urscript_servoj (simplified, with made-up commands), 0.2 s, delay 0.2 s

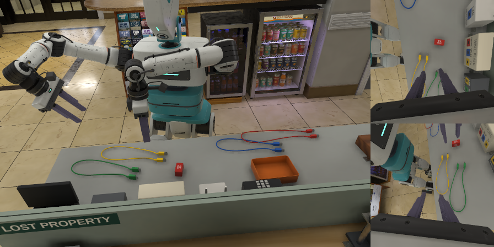R joints 131 49 -129 75 -35 105 -64, 418 -295 218, -37 38 -85, 92 1 -40, 44. L joints 120 6 -105 79 122 -86 -3, 449 -14 171, -1 1 -100, 94 34 -1, 44. Torso joints 269. Base. Camera 1158 304 762, -79 -18 -59, -19 98 -5
right: servoj([2.2786, 0.8521, -2.2570, 1.3070, -0.6032, 1.8287, -1.1249])
right: rq_move(168)
left: servoj([2.0918, 0.1095, -1.8369, 1.3818, 2.1265, -1.4999, -0.0462])
left: rq_move(168)
set_torso([0.269])
set_base([0.000, 0.000, 0.0000])

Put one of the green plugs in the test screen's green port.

right: servoj([2.1525, 1.1193, -2.1686, 1.2817, -0.5759, 1.6536, -0.7679])
left: servoj([1.9536, -0.0011, -1.8520, 1.2428, 2.0316, -1.4457, -0.3570])
set_torso([0.268])
